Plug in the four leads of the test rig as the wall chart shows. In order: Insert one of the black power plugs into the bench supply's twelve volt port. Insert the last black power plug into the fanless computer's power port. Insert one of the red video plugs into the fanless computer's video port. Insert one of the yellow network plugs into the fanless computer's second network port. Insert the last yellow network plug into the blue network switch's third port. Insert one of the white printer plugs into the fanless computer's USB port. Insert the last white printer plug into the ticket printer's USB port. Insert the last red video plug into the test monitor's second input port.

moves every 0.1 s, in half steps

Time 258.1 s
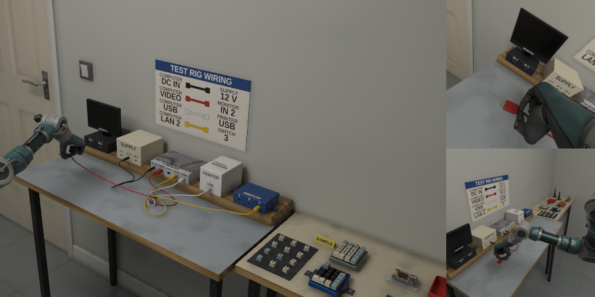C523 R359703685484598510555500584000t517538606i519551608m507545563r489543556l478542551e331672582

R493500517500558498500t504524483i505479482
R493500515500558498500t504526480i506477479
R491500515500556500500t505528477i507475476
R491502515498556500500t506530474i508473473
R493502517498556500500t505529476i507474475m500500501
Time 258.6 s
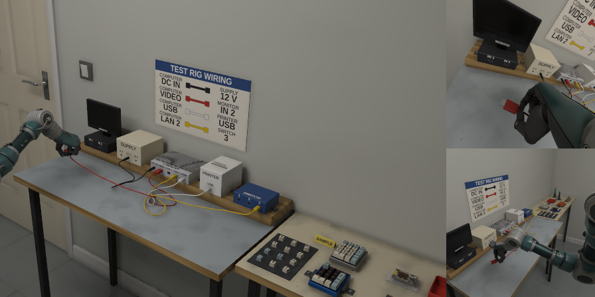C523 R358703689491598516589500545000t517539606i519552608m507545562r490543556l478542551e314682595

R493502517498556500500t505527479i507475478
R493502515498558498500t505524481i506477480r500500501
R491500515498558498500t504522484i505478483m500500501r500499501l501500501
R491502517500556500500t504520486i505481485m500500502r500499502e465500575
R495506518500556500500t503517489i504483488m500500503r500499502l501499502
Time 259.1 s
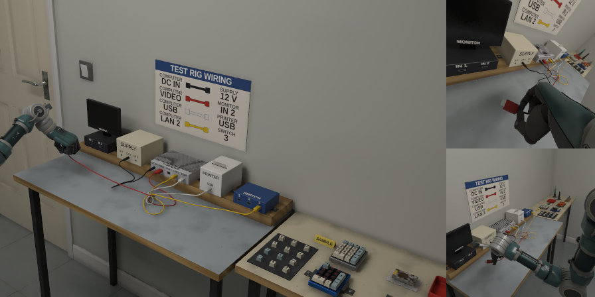C523 R356704694501598518600500495000t517539607i519552608m507545564r490542557l478542551e301685614

R497510520498556500500t502515491i503485490
R500518524498554500500t502512493i503488492r500500502l500499502
R502524526500552500500t501510494i502490493m500499502r500500502
R506526524500542500500t502511494i503489493r500500501
R508520522500528500500t502512493i503488492m499500500
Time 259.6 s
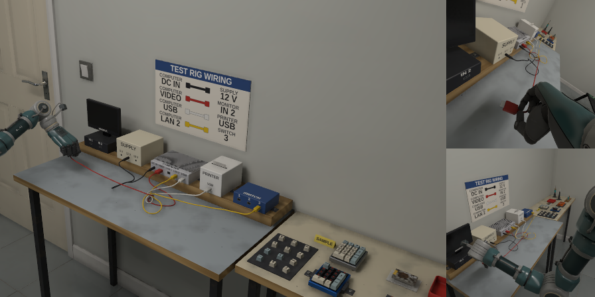C523 R357709701509599515586500450000t517538607i519552609m507544567r490542560l478540554e294681633

R507514516500516500500t502513493r500500499l501500499
R507510512500510500500t502513492i503487491
R504504506
R502500502t502515491i503486490m500500499r500500499l500501499
hold
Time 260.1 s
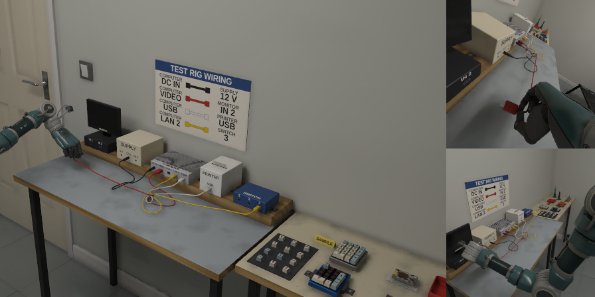C523 R359712704510599514582500442000t517538607i519552609m506544566r490542559l479540553e295679638

hold
Rt502516490i503485489m500500498r500501498l500500499
hold
Rt503517489i504484488
hold
R502498496
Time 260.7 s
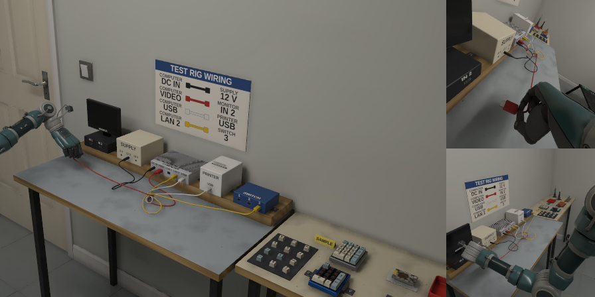C523 R359712704510599514582500443000t517538607i519551608m506544564r490543557l478541552e295679638

hold
R502498496
R500498496
hold
hold
R509498507500502500500
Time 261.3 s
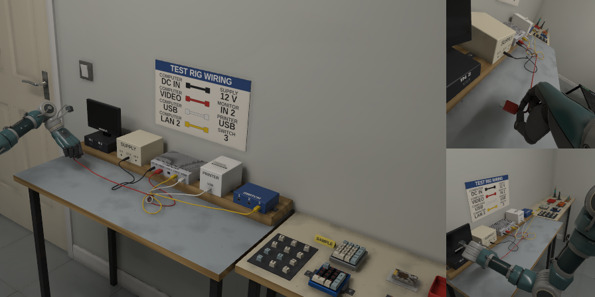C523 R359712704510599514582500442000t517538607i519551608m506544564r490543556l478541552e295679638

R518498523498506500500
R531498542496508500500
R542498553496510500500
R542496553498510500500
R535496544498508500500t503520486i504481485m500501499l500501499
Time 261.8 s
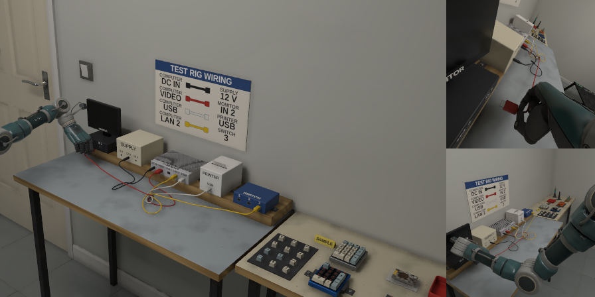C523 R367712715511599510577498437000t517538607i519551608m506544564r490543556l478541552e302671652

R522496529t504523484i505479483
R511496513t503520487i504482486r500501499
R504498504t503517489i504484488
hold
hold
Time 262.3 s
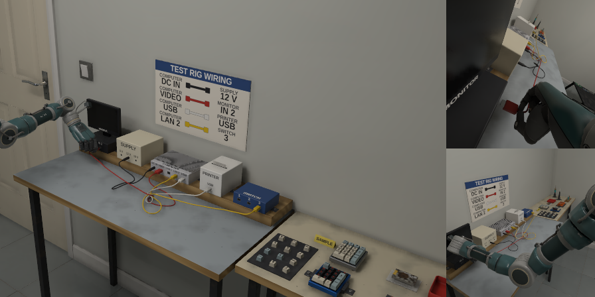C523 R371712719511599509576498436000t517538607i519551608m506545563r490544556l478542551e306667657

hold
R500496502498500502500
R502494506496498504500
R503496508
R502498506
R504496506
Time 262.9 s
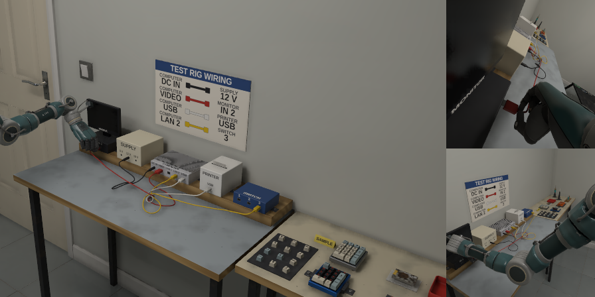C523 R371712721509599507577498436000t517538607i519551608m506545563r490544556l478542551e307665660

R507496510500502500500t503519488i504483487
Rt504522485i505480484
R506498506t504524482i505478481
Rt505527479i506476478
Rt506529476i507474475
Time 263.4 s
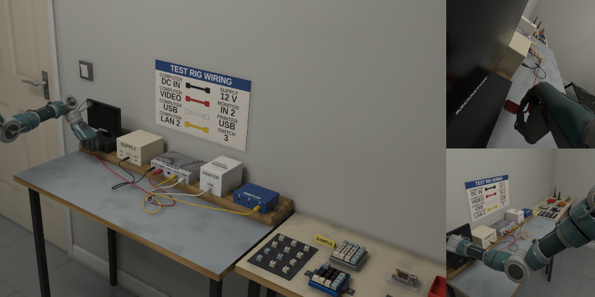C523 R371712722508599507576498436000t517538607i519551608m506545563r490544556l478542551e308663661

R506494506t506531473i507472472
R509494509i508472471
R513494515
R515494519
R517494521500500500500
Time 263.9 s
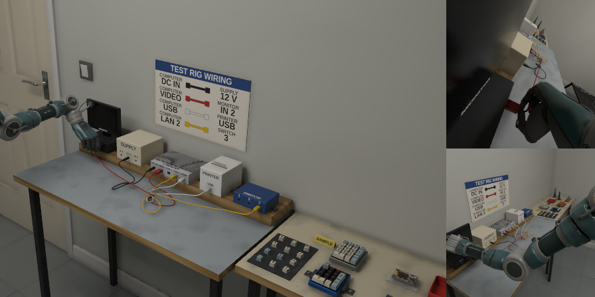C523 R372712723508599506576498435000t516541607i519554608m506545563r490544556l478542551e309661663

R515494519
Rt508527475i508470473
R511494509504498498500t507525478i507471476
R506494502t507523481i507473479m500500501r500499501l501499501
R504494494504498498500t506520484i506475482
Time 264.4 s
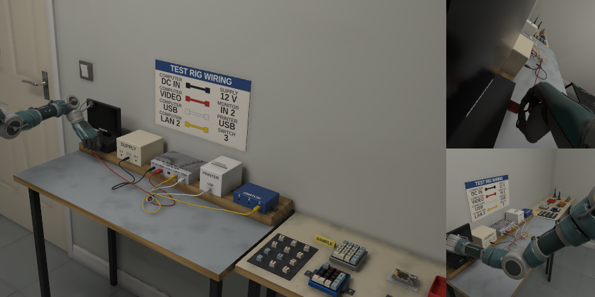C523 R372712724508599506576498435000t515541606i519555608m506545563r490544556l478542551e309661663

R499496488t505518486i505477484m500499502r500499502l501499502
R499496488t505518487i505478485m500499502
hold
Rt505521485i505479484
Ri505479483
Rm500500499r500500499
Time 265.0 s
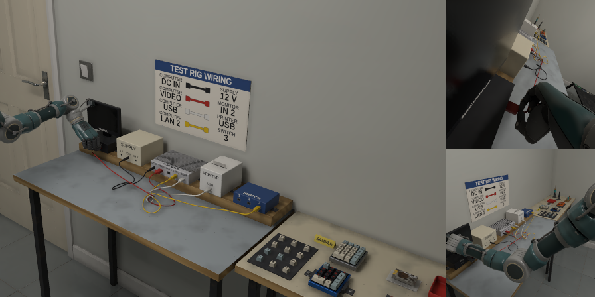C523 R373712723509599508577498436000t515539607i519552609m506544565r490542558l479541553e308663661

R500498496t504514490i503487489m500500502r500499501l500500501
Rt502500496i500503496r499500503l501498503
Rt502490500i498514499m500499508r500499504l500498505
R500496498t502487501i498517500m500500505l500499503
Rt501487502m500500503r500500502l500500502
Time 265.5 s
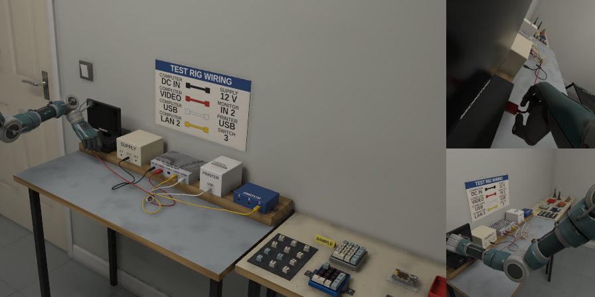C523 R373711723509599507577498436011t517529607i517566608m506543571r490541562l478539557e308663661

R500496498t500494500i499505500m500500502r500500502l500500502
R498490494t500499499m500500503
R495480492i500499500r500500502
R491462489r500500502l501500502
R487446483m500500501l501500501
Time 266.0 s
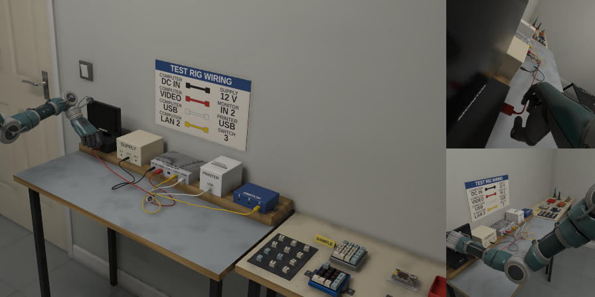C523 R372706722509599508577498436015t518526606i517568608m506544574r490541565l479539559e307664661

R480434473r500499501
R473428464r500499501
R469424454e456512495
R466428450e432504507
R471444458e437496512
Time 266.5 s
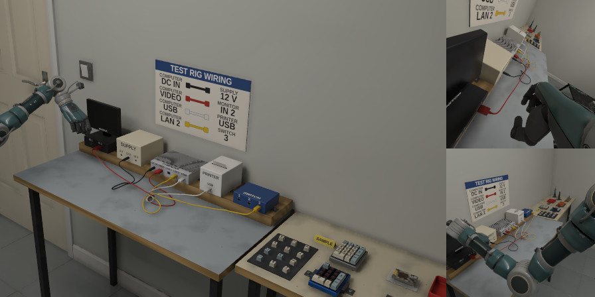C523 R364687712509599508577499436015t518526606i517568608m506543574r490540566l479539559e297667659

R482464471e457492513
R493484486e479494510
R498494494
hold
hold
